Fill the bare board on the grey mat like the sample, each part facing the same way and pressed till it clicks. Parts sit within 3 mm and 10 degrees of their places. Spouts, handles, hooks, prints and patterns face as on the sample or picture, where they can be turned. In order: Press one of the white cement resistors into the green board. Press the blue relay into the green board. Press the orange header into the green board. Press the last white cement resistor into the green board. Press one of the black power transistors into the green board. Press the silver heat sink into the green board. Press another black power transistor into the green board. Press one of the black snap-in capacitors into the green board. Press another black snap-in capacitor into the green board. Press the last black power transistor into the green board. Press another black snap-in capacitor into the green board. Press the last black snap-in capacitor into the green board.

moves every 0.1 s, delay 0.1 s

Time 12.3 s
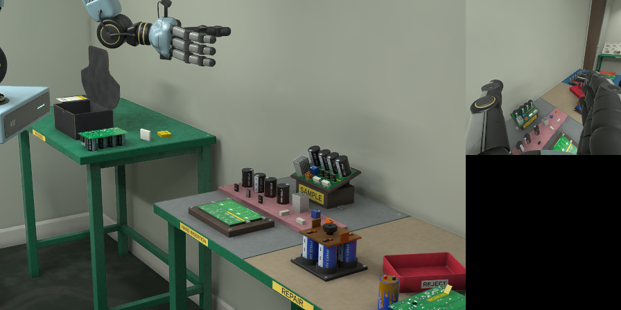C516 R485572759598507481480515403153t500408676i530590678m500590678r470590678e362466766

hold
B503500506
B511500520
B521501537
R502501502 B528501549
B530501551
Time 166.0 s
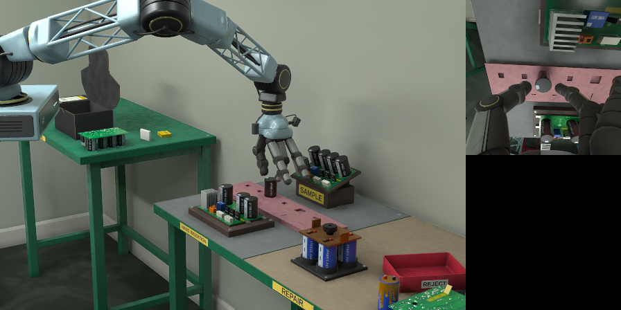C516 R524670787501600500554500416042t500466676i530624658m500531678r470621660e457546712

R498511498t500505499i500498502m500493498r500501499
R498510497t500499501i500503498m500503501r500505496
R499509499
R500507500
R500505500t500499500
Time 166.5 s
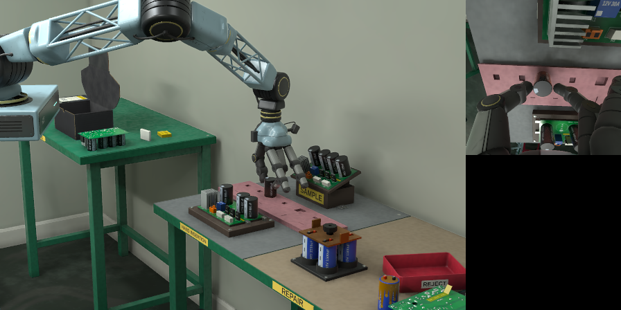C516 R524676787501600501553501416042t500466676i530625657m500531678r470624658e457549711

hold
R500501500
Rt500502500m500499500
Rt500505500m500495500
hold
Rt500505500m500495500
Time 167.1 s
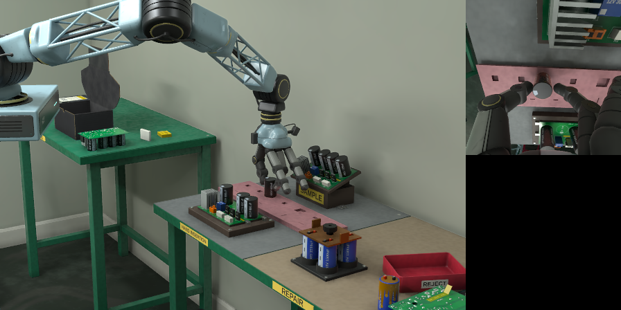C516 R524676787501600501553501416036t500469676i530625657m500528678r470624657e457550711

R500500500t500499500m500495500
Rt500501500m500499500
Rt500506498i500498502m500493498r500498501
Rt500511497i500494505m500487496r500495505
Rt500513496i500491508m500483494r500493506
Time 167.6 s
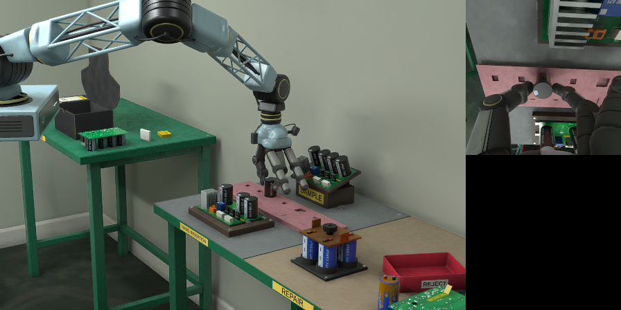C516 R524676787501600501553501415033t500470676i530624658m500526678r470623658e458550711

Ri500492507r500492506
Rt500513496i500492506m500483494r500492506
Ri500492506r500492506
Ri500494504r500492505
Ri500498501r500492505
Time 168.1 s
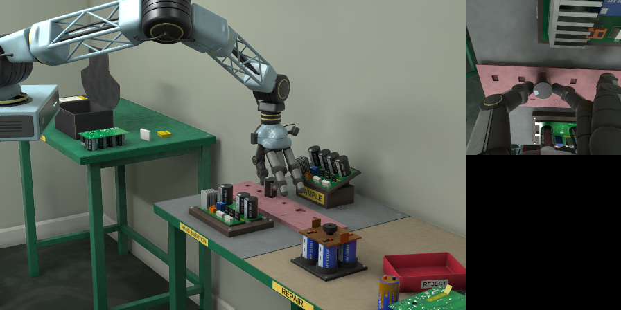C516 R524676787501600501553501415031t500471676i530608670m500525678r470610668e458550711

R500499500r500492505
Rr500492505
R500497500r500492504
R500496500
hold
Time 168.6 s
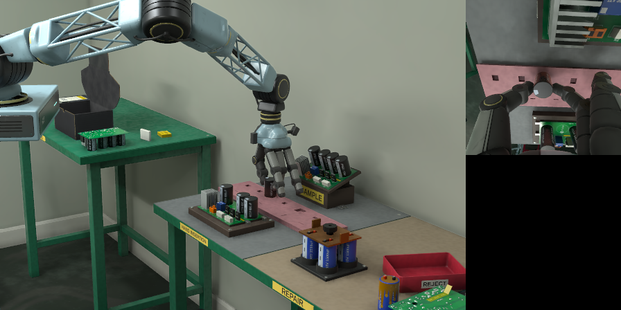C516 R524676786500600501553501415031t500471676i530603673m500525678r470599675e457549711

Ri500505497r500497501
hold
hold
R500498502499500499500t500519493i500504497m500473489r500502499
R499498503498500499500t500529488m500460480
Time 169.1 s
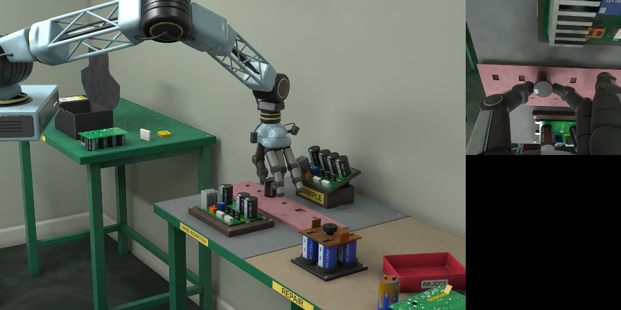C516 R523676787501600501553500415030t500472675i530608671m500525678r470596676e457549711

R499498504497499498500i500501499m500458479r500501500
R498498505498499498500r500499501
R498498506498499498500i500503498r500498501
R498498506498500498500m500457478
R497498508497499498500
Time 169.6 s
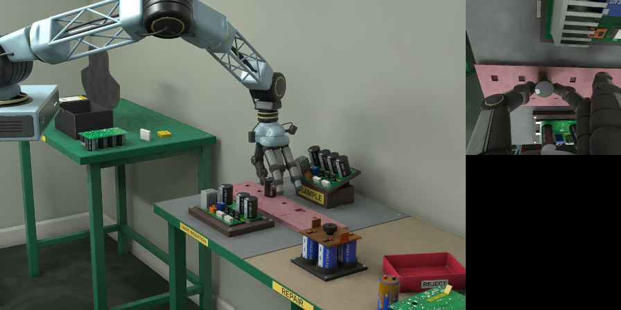C516 R523676787504600496553495415029t500475675i530605672m500526678r470595676e458546715

R497498509
R497498508499499499500
Rt500523490r500499500
R498498507
hold
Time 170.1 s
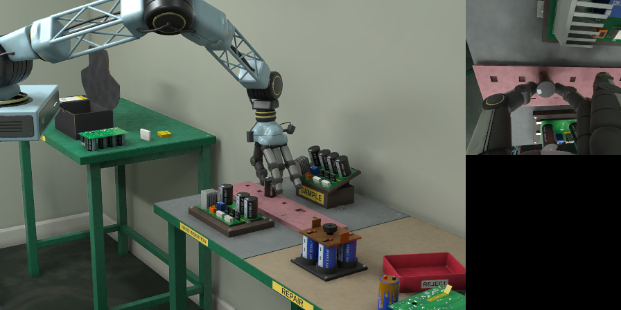C516 R523676788505600493553491416029t500477674i530605672m500529678r470594676e458545717

hold
R497498508500499500500
R497498509499499499500
R496499510498499498500t500521491
R496499511498499498500t500523490i500502498
R495499512498499498500
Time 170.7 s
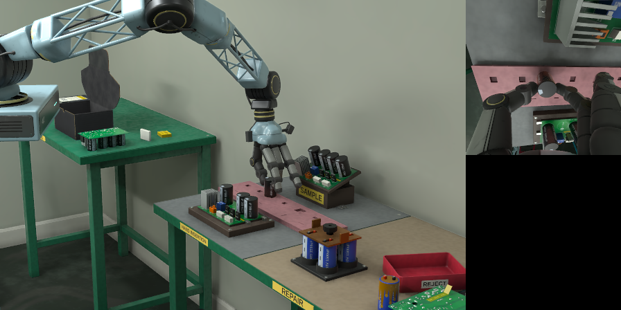C516 R522676789507599490553488416029t500479674i530605672m500531679r470594676e458544720

R495499512498499499500
R495499512498499499500
R495499512499499499500
R495499512499499499500
hold
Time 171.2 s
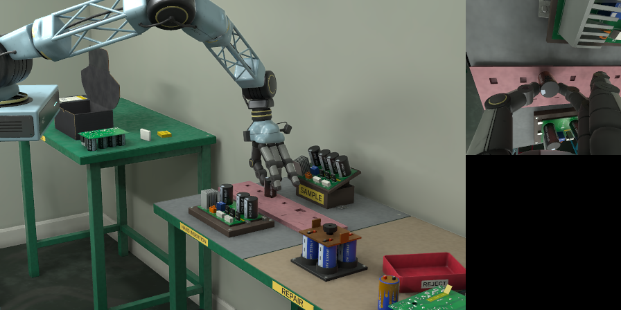C516 R521676789510599486553483417029t500483672i530601674m500535680r470594676e459542724

hold
hold
R496499511
R495499512
hold
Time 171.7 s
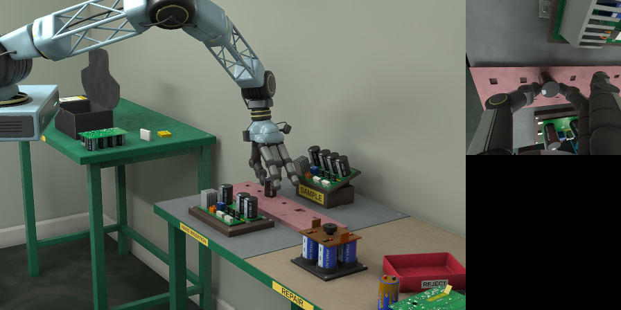C516 R521676790510598485552482417028t500484672i530601674m500536680r470594676e459542724

R494499513
R494500513500498500500
R494500513t500514493m500445475
R494500514
R494500514501499500500m500444474
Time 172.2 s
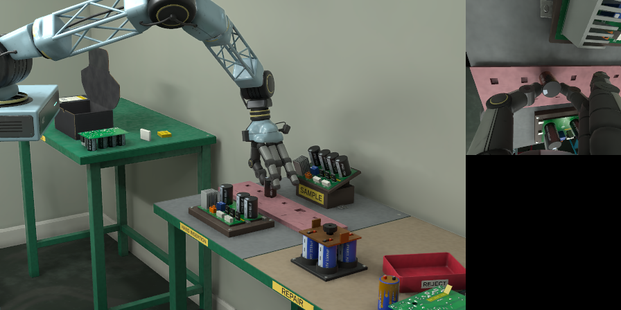C516 R521676790510598484553481417028t500487671i530601674m500538680r470594676e459542726

hold
hold
hold
hold
R495500514
hold
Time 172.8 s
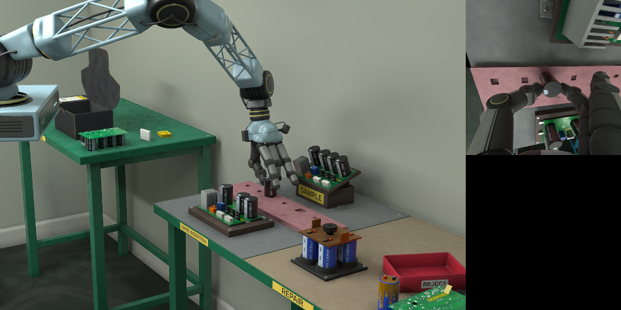C516 R521677791511598484552480417028t500487671i530601674m500539680r470594676e459542726

hold
hold
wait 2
R494500514
R494501513
hold
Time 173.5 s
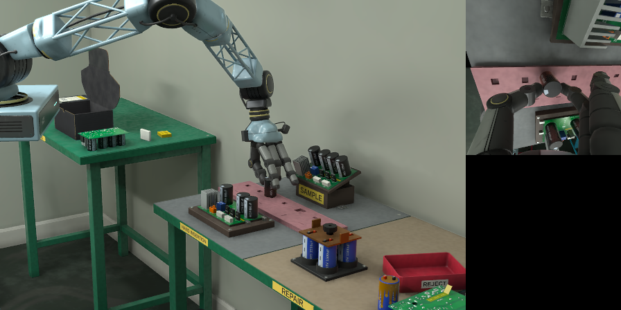C516 R521677791511598484552480417028t500488670i530601674m500540680r470594676e459542726

hold
R494501513
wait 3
R495501514
hold
hold
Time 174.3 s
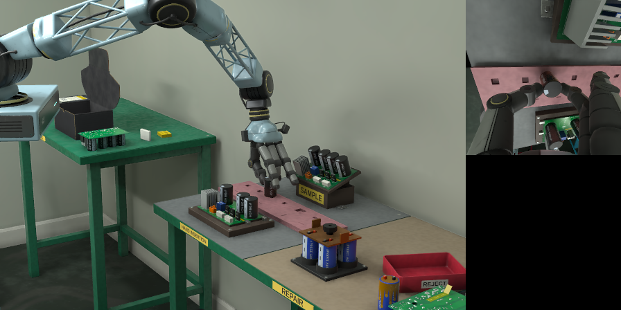C516 R521677791511598484552480417028t500488670i530601674m500540680r470594676e459542726

hold
R495502514
R495502515
hold
hold
hold
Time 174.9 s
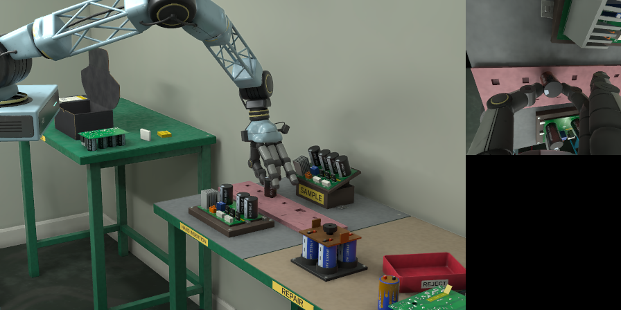C516 R521677791511598483552480417028t500489670i530601674m500540680r470594676e459542727

R495502515
hold
R494502514t500510495
hold
R493502514
hold
R493503513
hold
R494503514
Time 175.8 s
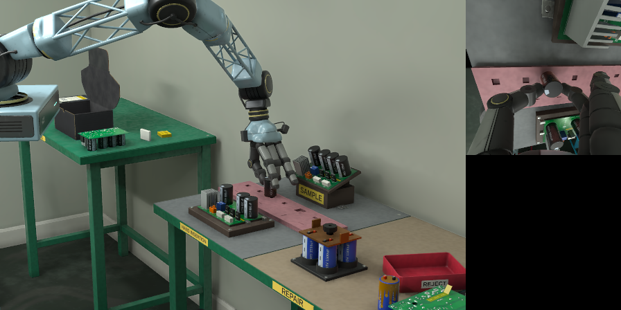C516 R520677791511598483552480417028t500490670i530601674m500541680r470594676e459541727

hold
hold
hold
hold
R494503515501498500500
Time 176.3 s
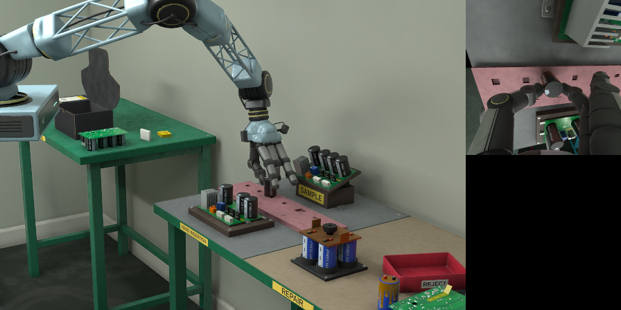C516 R520677791511598483552480417028t500490670i530601674m500541680r470594676e459542727

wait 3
R495502515
hold
R495503515
hold
hold
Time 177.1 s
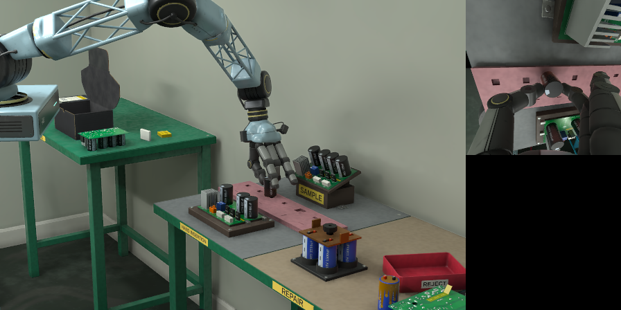C516 R520677791512598482552479417028t500490669i530601674m500541680r470594676e459541728

hold
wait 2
R494504514
hold
R494504513501498501500
hold
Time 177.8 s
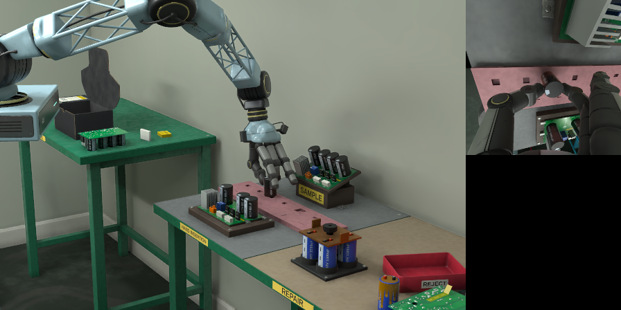C516 R520677791512598482552478417028t500490669i530601674m500541680r470594676e459541728

hold
hold
R495504514
R495504514502499500500
hold
hold
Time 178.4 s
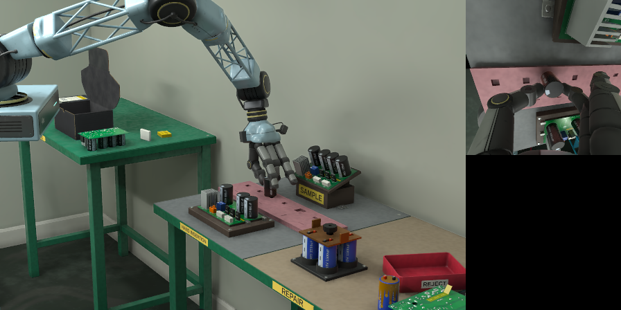C516 R520677791513597482551477417028t500490669i530601674m500541680r470594676e459541728

hold
hold
R495504514
R496504515
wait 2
R495504515
R494504515
R494505515501498501500
hold
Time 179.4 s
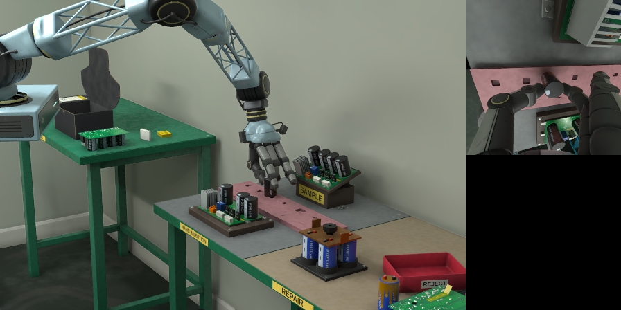C516 R520677792513597481551477417028t500491669i530601674m500542680r470594676e459541729

R493504514
hold
hold
R493505514
R494505514
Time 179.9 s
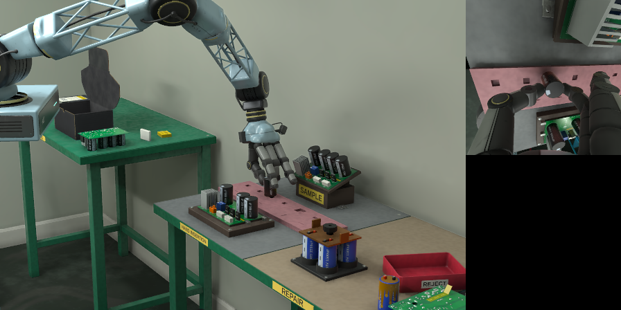C516 R520678792514597481551476418028t500491669i530601674m500542680r470594676e459541729

hold
R495504514502499501500
R494504515
hold
hold
Rt500507497
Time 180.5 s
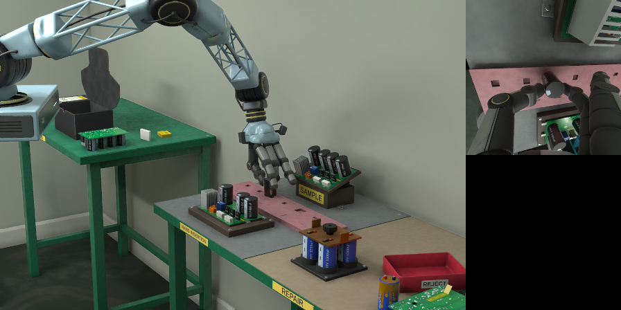C516 R520678792514597480551476417028t500491669i530601674m500542680r470594676e459541730

hold
hold
R495504515
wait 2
R495503515
hold
R495503514
R494503514
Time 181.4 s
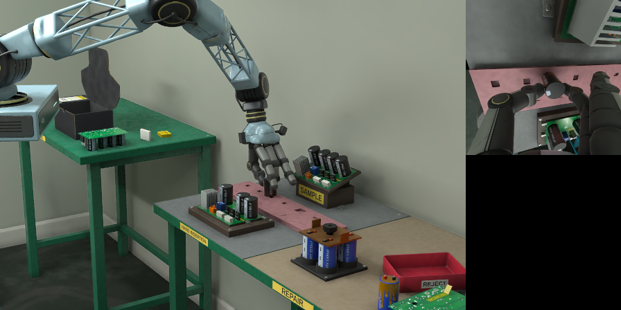C516 R520678792514597480551476417028t500491669i530601674m500542680r470594676e459541730

hold
R494503514
R493503513501498501500
hold
hold
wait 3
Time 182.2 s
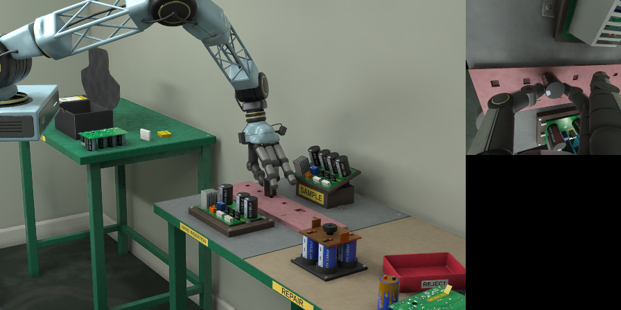C516 R520678792514597480551476418028t500491669i530601674m500542680r470594676e459541730

R494503514502498501500
hold
hold
hold
R494503515
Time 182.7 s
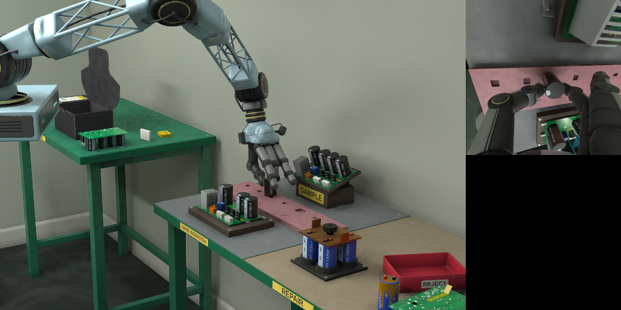C516 R520678792514597480551476418028t500491669i530601674m500542680r470594676e459541730

hold
R495503515501498501500
hold
hold
R495503515
hold
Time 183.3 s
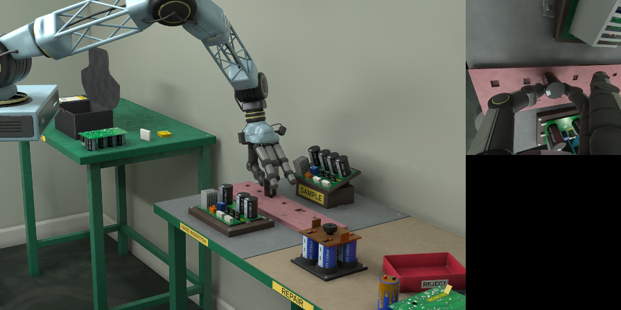C516 R520678792514597479551475418028t500491669i530601674m500542680r470594676e459541731

R494503515
hold
R494504515501498501500
R494504514
hold
hold
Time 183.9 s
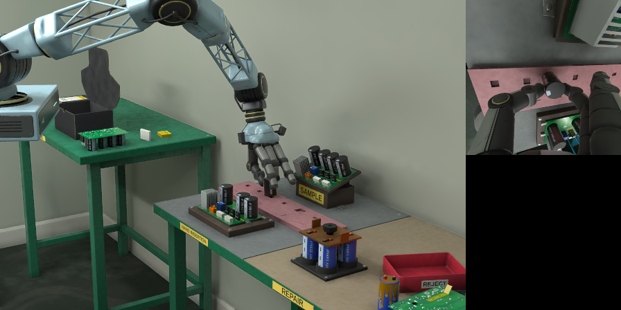C516 R520678792514597478551474418028t500491669i530601674m500542680r470594676e459541731

hold
hold
R495503515
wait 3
R495504515502498500500
R495504516
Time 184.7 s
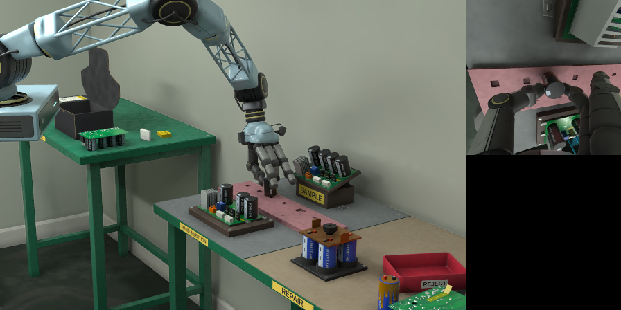C516 R520678792515597478551474418028t500491669i530601674m500542680r470594676e459541732

R495504516501498501500
hold
hold
hold
hold
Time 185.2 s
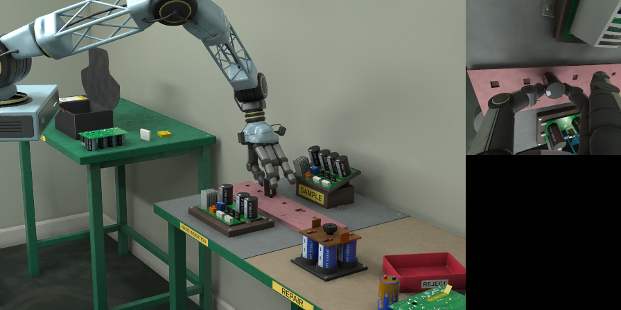C516 R520678792515596477551473418028t500492669i530601674m500542680r470594676e460541732

hold
R494503515
hold
hold
hold
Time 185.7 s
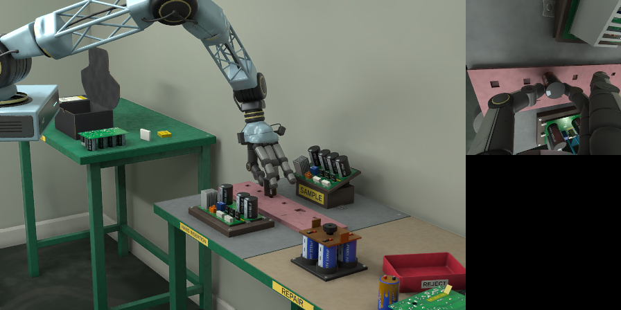C516 R519678792515596478551473418028t500492669i530601674m500542680r470594676e459540732

R494503515501499501500
hold
hold
R495503515
hold
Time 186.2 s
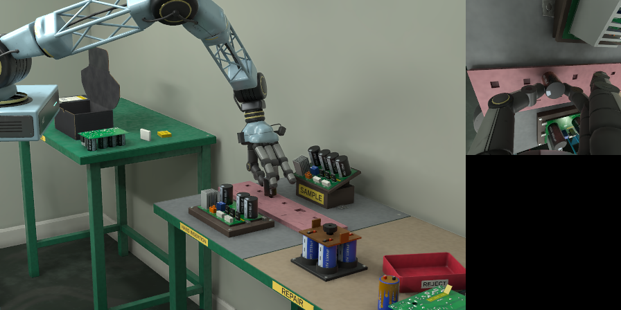C516 R520678792515596477550472418028t500492669i530601674m500542680r470594676e460541733

hold
hold
R495503516
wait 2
R495503516502497500500
hold
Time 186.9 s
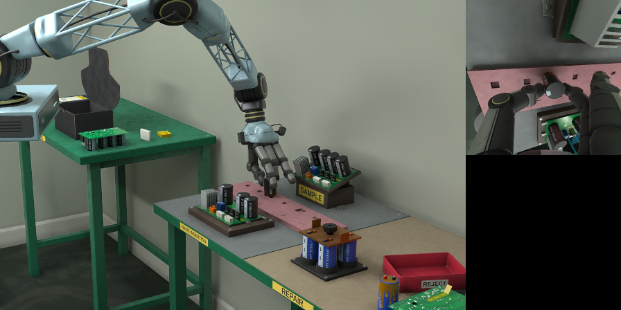C516 R519678792515596477550472418028t500492669i530601674m500542680r470594676e460541733

R495503515
R494503515
hold
R494503515501498501500
R493503514
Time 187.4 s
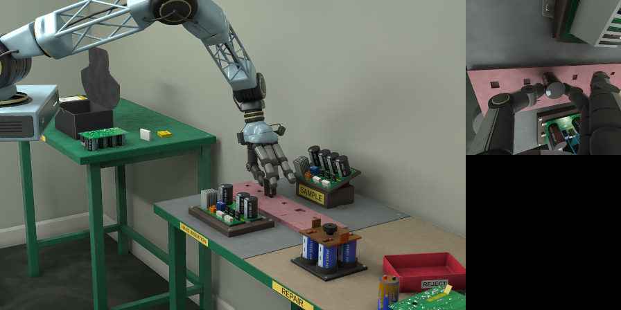C516 R519678792516596476550472418028t500492669i530601674m500542680r470594676e460540733

hold
R493503513
hold
hold
R494503514
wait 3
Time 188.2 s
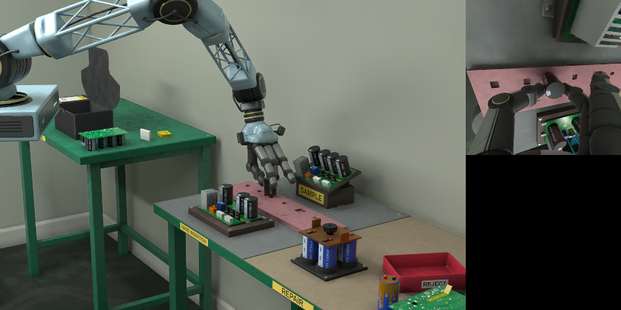C516 R519678792516596476551471419028t500491669i530601674m500542680r470594676e460540734

hold
R494503514501498501500
hold
hold
hold
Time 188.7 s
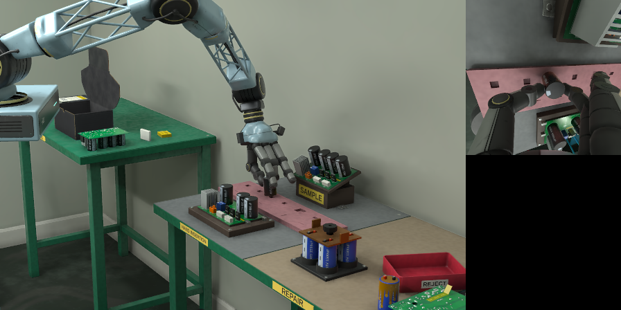C516 R519678792516596476551471419028t500491669i530601674m500542680r470594676e460540734

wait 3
R493503514
R493503514501498500500
hold
R493503514
hold
hold
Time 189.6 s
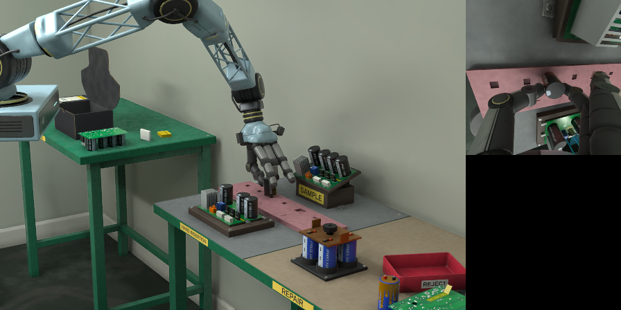C516 R519678792517595475551470419028t500491669i530601674m500542680r470594676e460540735

hold
hold
hold
R493503515
hold
hold
hold
R494503515501498501500
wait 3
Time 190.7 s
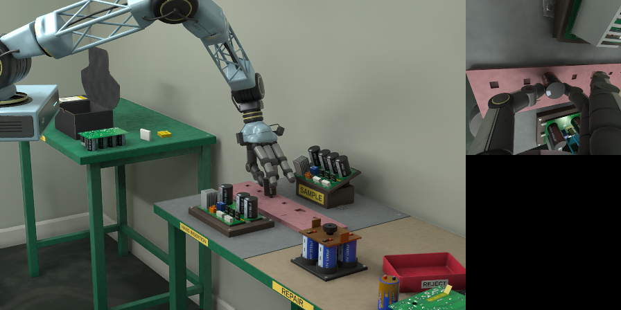C516 R519678792517595474551469419028t500492669i530601674m500542680r470594676e460540735

hold
hold
R493503515501498500500
R493503514
R493503513
hold
